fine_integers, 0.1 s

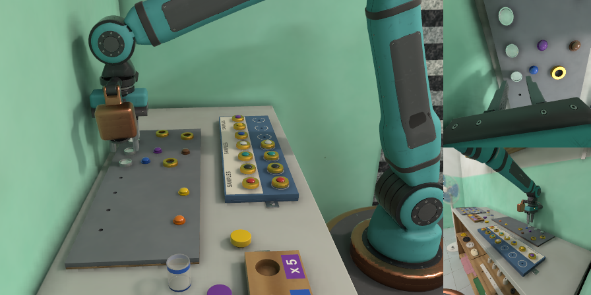R 734 200 60, 2 0 -100, -96 -27 -2, 37. Camera 401 948 414, 14 -90 -42, -99 -15 -2
73405,20003,5951,-24867,18908,-257,3726

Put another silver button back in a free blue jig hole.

73549,19988,4622,-24867,18909,-258,3726
